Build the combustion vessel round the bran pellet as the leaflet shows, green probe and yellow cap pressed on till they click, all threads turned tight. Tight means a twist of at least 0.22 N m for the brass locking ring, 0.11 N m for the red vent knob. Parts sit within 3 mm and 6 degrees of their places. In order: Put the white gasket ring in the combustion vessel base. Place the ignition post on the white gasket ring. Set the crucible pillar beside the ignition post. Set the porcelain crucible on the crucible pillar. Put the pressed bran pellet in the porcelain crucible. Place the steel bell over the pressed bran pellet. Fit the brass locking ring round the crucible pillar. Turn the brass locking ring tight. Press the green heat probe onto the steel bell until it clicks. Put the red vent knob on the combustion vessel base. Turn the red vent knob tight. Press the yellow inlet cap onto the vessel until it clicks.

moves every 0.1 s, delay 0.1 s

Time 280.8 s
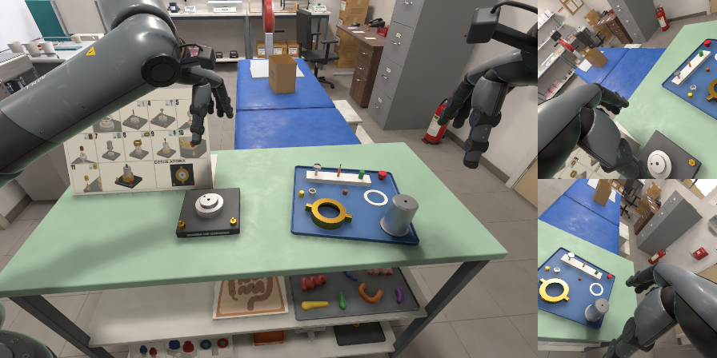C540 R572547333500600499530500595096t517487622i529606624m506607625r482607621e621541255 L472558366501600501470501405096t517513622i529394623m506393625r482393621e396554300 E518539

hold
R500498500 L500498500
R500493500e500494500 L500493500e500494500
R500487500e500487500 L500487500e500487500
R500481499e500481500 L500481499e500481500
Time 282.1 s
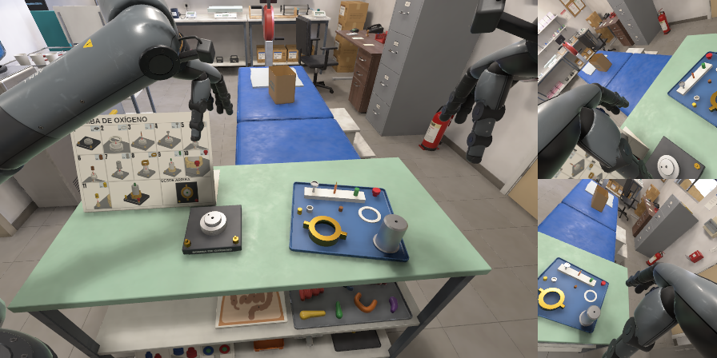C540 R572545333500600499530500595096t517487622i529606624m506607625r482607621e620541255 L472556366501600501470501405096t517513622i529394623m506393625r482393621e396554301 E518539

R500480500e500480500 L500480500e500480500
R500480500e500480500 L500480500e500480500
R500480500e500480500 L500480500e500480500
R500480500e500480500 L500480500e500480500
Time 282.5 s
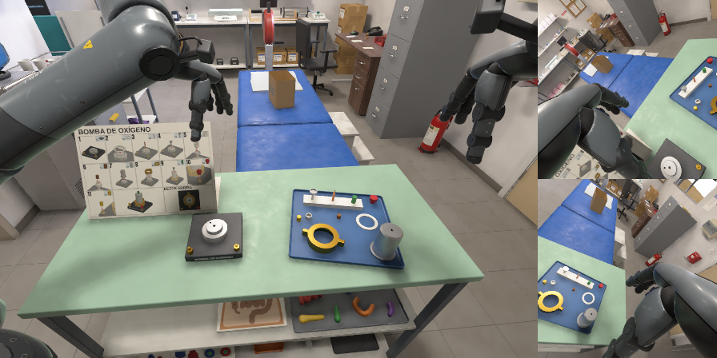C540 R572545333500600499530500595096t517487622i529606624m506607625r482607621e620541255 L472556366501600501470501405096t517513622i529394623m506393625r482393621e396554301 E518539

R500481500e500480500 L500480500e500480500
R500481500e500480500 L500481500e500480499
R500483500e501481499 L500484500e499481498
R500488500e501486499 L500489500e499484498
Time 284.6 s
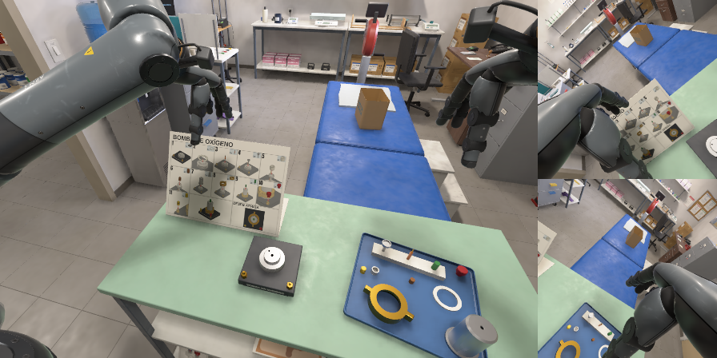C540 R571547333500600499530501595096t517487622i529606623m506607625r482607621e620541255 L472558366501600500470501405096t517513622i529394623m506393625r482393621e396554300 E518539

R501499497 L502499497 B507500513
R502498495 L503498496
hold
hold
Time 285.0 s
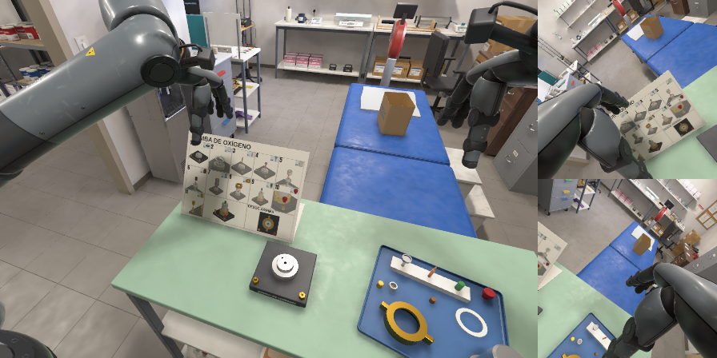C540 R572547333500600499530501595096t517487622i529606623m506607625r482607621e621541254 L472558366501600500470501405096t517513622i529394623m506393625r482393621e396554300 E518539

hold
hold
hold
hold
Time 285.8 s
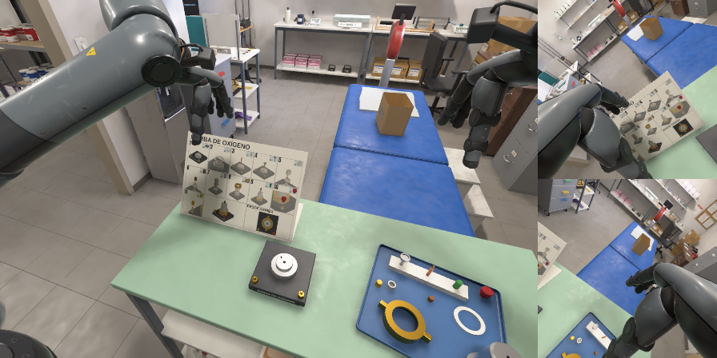C540 R572547333500600500530500595096t517487622i529606623m506607625r482607621e620541255 L472558366501600501470501405096t517513622i529394623m506393625r482393621e396554301 E518539

E459518
E429530
E411538
E415536
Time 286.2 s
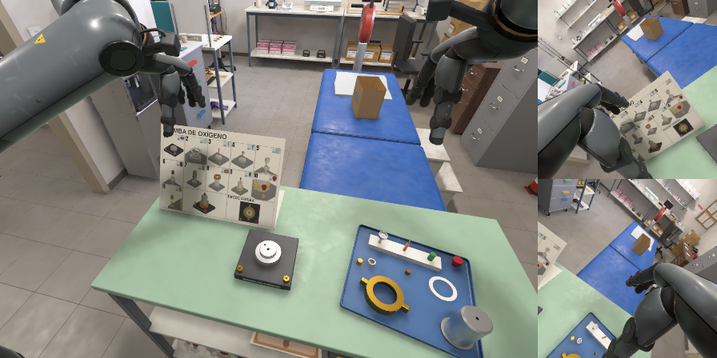C543 R556546342500600499517501599096t517487622i529606623m506607625r482607621e616540271 L453557361501600501483501401096t517513622i529394623m506393625r482393621e387553286 E510543

E440525
hold
hold
hold
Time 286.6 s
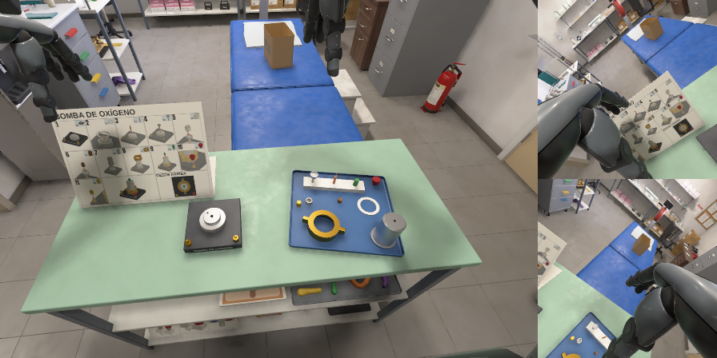C550 R521543355500600500487500599096t517487622i529606623m506607625r482607621e598537305 L416554343500600501513501401096t517513622i529394623m506393625r482393621e375550251 E493550

hold
hold
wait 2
R499500500
R497501500500500502500
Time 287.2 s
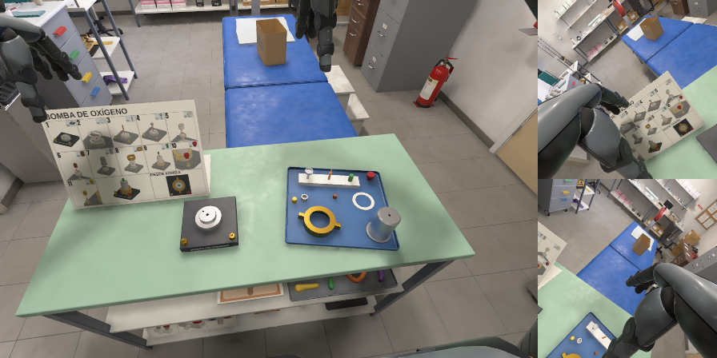C550 R519543355500600500485500599096t517487622i529606623m506607625r482607621e597537306 L415554342500600501515501401096t517513622i529394623m506393625r482393621e375550249 E492550

R493502499500499505500
R489503498499498508500
R485503497499498511500e503504498
R481503496498498514500e503505498
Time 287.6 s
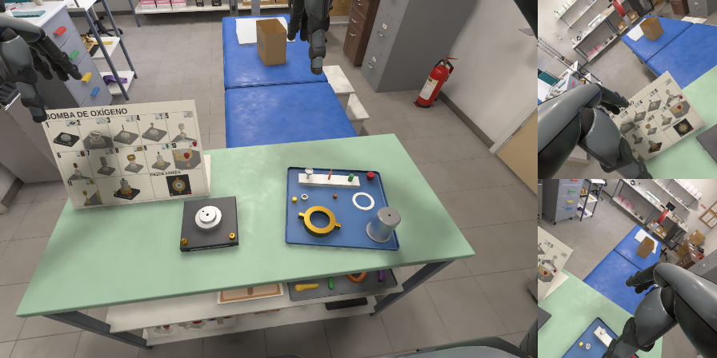C550 R515544355491600499484500599096t517487622i529606623m506607625r482607621e597539307 L415554342500600501515501401096t517513622i529394623m506393625r482393621e375550249 E492550

R477501495497497517500e504509498
R474500493496497521500e504513498
R472497491495498524500e505514497
R471494489493499527500e506515496
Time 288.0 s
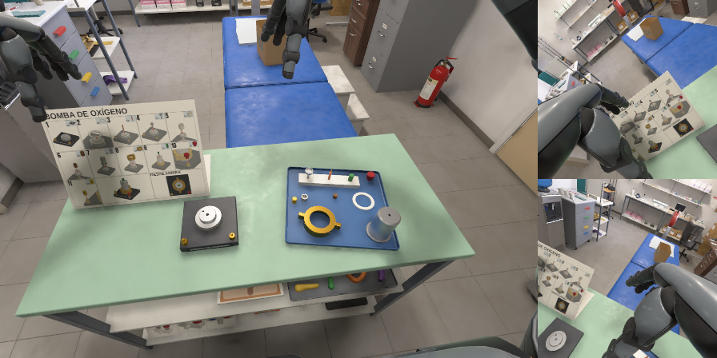C550 R503544352465593493480500598096t517487622i529606623m506607625r482607621e599542306 L415554342500600501515501401096t517513622i529394623m506393625r482393621e375550249 E492550

R471489487491499530500e507515495
R473484486488499532500e507516494
R476477486486500535500e506519494
R481471488483502538500e507519492
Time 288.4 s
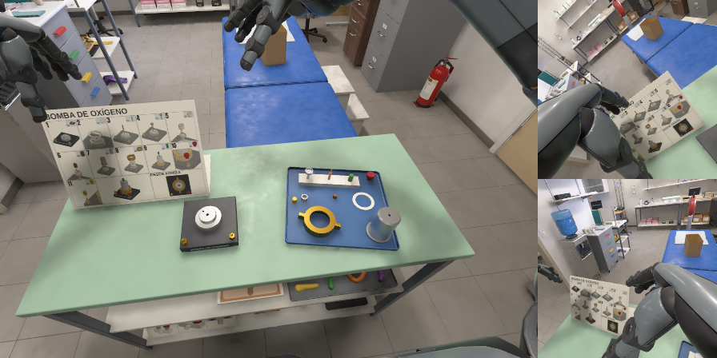C550 R490538346428567480478506597096t517487622i529606623m506607625r482607621e601549304 L415554342500600501515501401096t517513622i529394623m506393625r482393621e375550249 E492550

R488466490480502540500e507520491
R496460494478503541500e509520489
R506457500475504543500e507521489
R518456506473504545500e509521486
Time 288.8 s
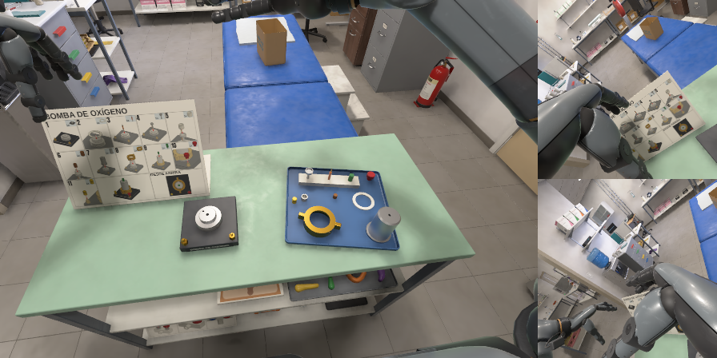C550 R485520342404507472474522594096t517487622i529606623m506607625r482607621e605557300 L415554342500600501515501401096t517513622i529394623m506393625r482393621e375550249 E492550

R529459513472504546500e510522484
R541463522470505546500e508521484
R550470528467505548500e507521484
R555480531463503550500e504521486
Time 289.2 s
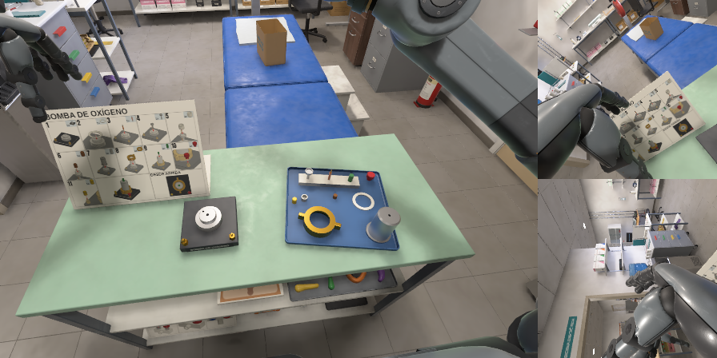C550 R499500350423437492459539582096t517487622i529606623m506607625r482607621e609565294 L415554342500600501515501401096t517513622i529394623m506393625r482393621e375550249 E492550

R547492532460497548500e500517492
R526506531459490541500e494513501
R507513526460485537500e489511508
R501521528459485534500e489508509
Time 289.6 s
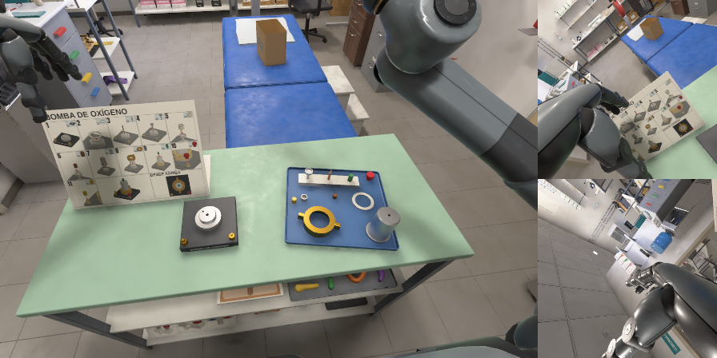C550 R517497365474411538426543551096t517487622i529606623m506607625r482607621e609572290 L415554342500600501515501401096t517513622i529394623m506393625r482393621e375550249 E492550

R513532536455489537500e492510504
R536547546449497543500
R557565549446505548500
R567576540447512550500e501520485
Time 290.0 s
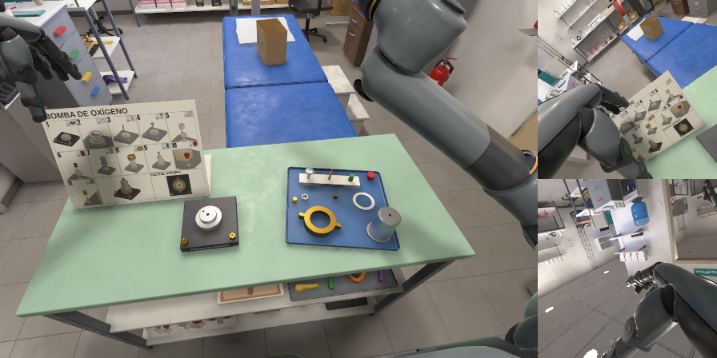C550 R529515384512454588403513519096t517487622i529606623m506607625r482607621e606577292 L415554342500600501515501401096t517513622i529394623m506393625r482393621e376550249 E492550

R567582526451516548500e503518482
R560582512455519545500e502517482
R552579499458521541500e501516483
R544573489462522537500e502513484
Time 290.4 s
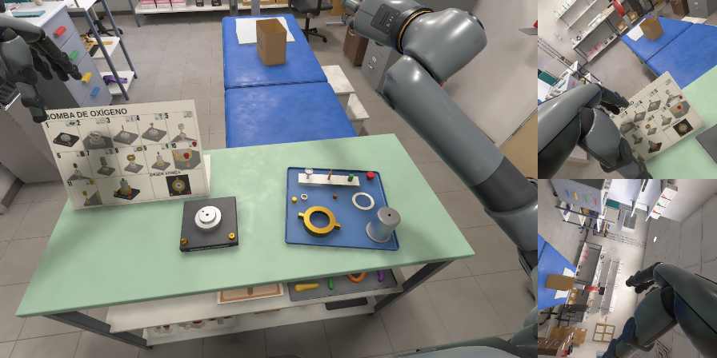C551 R556554394536541584418470550096t517487622i529606623m506607625r482607621e606586284 L415554342500600501515501401096t517513622i529394623m506393625r482393621e375550249 E492550

R536567481466522533500e502512484
R530559477470521529500e501511485
R524550475473520525500e501509486
R519542475476518521500e501507488
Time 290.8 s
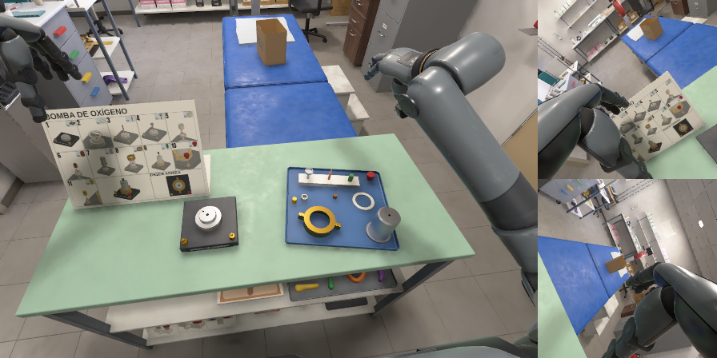C550 R571584384523588540455473585096t517487622i529606623m506607625r482607621e607592277 L415554342500600501515501401096t517513622i529394623m506393625r482393621e375550249 E492550

R514534476479515517500e501505490
R511527478482513513500e501504491
R508520482486511510500e501503493
R506514487490508507500e501502495
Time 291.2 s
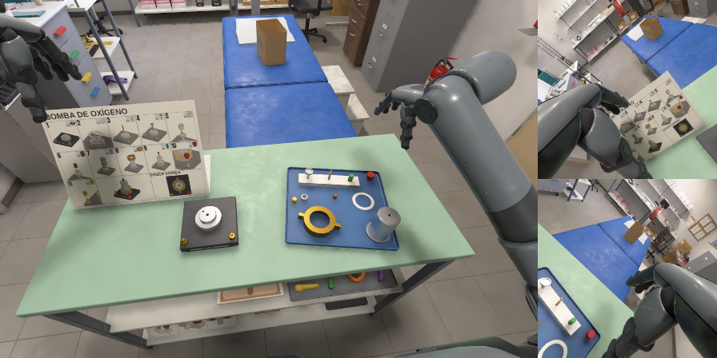C550 R576599372506599509480493598096t517487622i529606623m506607625r482607621e607595272 L415554342500600501515501401096t517513622i529394623m506393625r482393621e375550249 E492550

R504509491493505505500
hold
R500501499
hold
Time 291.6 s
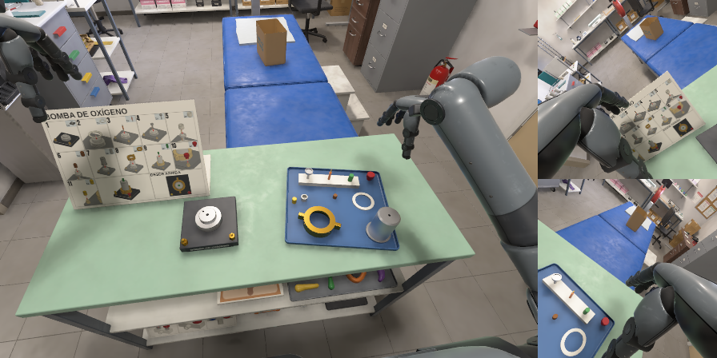C550 R577602369500600500487500599096t517487622i529606623m506607625r482607621e607595270 L415554342500600501515501401096t517513622i529394623m506393625r482393621e375550249 E492550

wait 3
Rr501494501
Rr503467498
Rr505439475
Rr504445454
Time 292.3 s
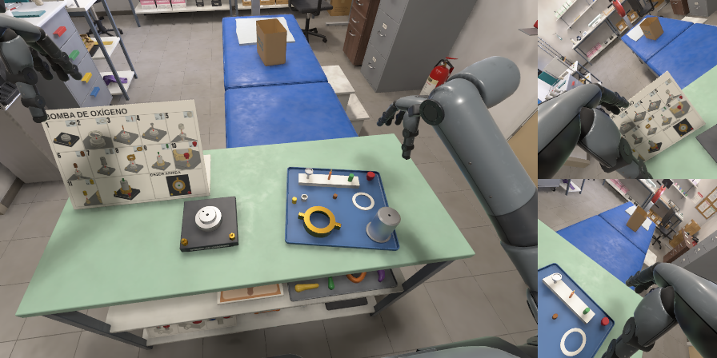C550 R577602369500600500487500599096t517487622i529606623m506607625r483596622e608595270 L415554342500600501515501401096t517513622i529394623m506393625r482393621e375550249 E492550

Rr502470451
Rr500492473
hold
Rr500500495
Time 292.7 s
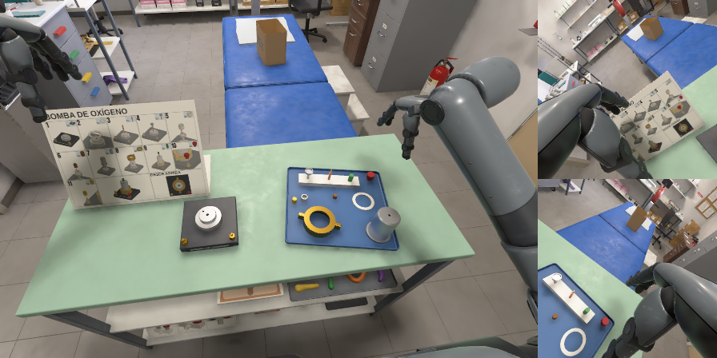C550 R577602369500600500487500599096t517487622i529606623m506607625r487540571e608595270 L415554342500600501515501401096t517513622i529394623m506393625r482393621e375550249 E492550

R501505500500502500500t500505501i500496501m500495500 L496500494500499500500
R502518499500506500500t500510502i499490501m500489500 L489500481500497500500
R502531498500510500500t500512502i499492501m500488500 L482500470500495500500
R502540497500513500500t500505501i500495500m500495500 L479499463500494500500e495505464
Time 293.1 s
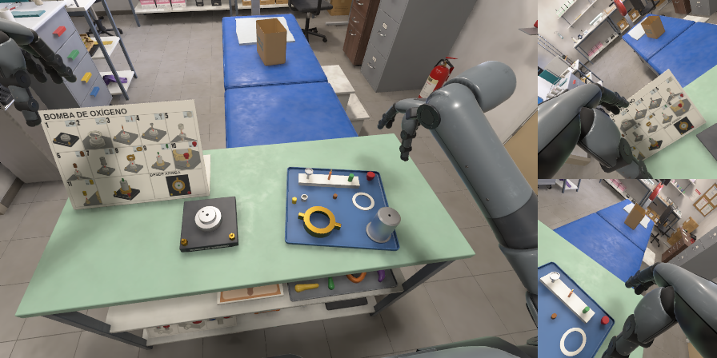C551 R578606369500600500491500600094t517491623i529601625m506602625r487540567e607597268 L413554338500600501517501401096t517513622i529394623m506393625r482393621e374549244 E492550

R503545497500515500500i500497500m500497500e494510491 L478499461499493500500e498520471
R504548498500516500500e489516485 L478500461499493500500
R504548499500516500500 L477500462499493500500
R503549498500516500500t500501499 L476501462499493500500e504523475
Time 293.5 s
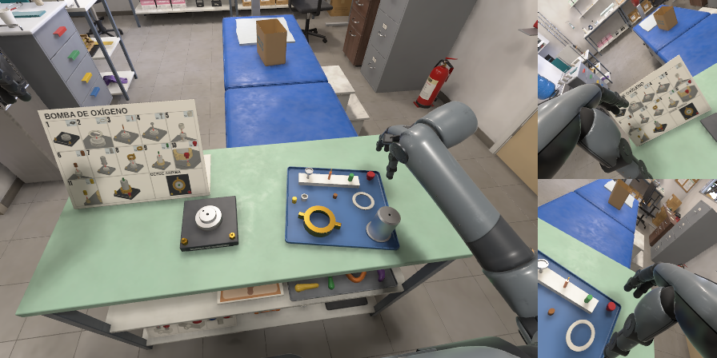C550 R579624368500600500513500599081t517497625i528595625m506595625r487540567e604603263 L404554322501600502526501403096t517513622i529394623m506393625r482393621e373557231 E492550

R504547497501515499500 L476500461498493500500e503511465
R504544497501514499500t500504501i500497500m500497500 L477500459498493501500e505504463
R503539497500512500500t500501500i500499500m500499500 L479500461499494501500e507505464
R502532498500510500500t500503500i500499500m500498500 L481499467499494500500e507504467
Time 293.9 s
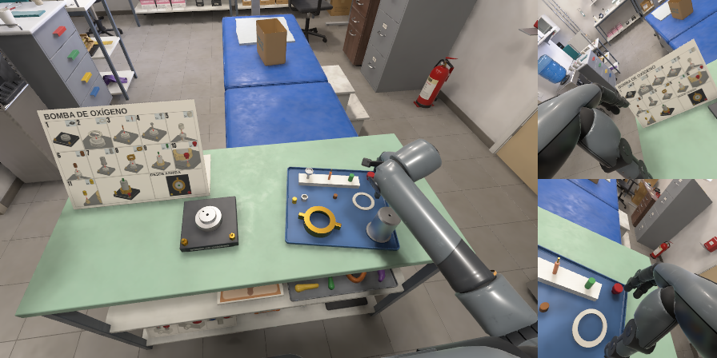C550 R581645367500600500535500594079t517498624i528594625m506594625r487540567e597610258 L394554305500600501536501407096t517513622i529394623m506393625r482393621e375565217 E492550

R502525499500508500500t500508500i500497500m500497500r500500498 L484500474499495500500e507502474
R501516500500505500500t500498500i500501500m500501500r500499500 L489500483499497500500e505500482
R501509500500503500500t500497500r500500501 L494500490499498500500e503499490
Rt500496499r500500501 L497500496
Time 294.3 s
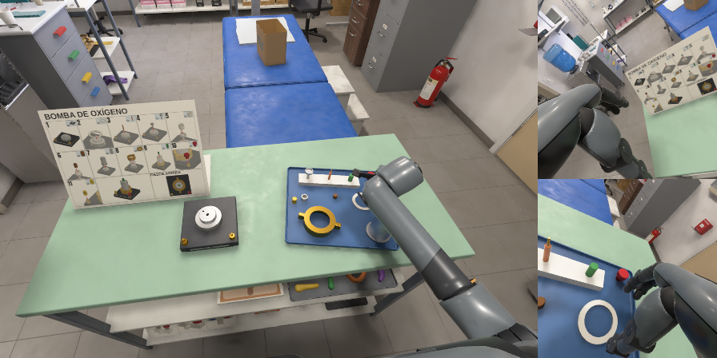C550 R581656367500600500546501589072t517503624i528591625m506591625r487540566e592613257 L387554294500600501542501409096t517513622i529394623m506393625r482393621e378567205 E492550

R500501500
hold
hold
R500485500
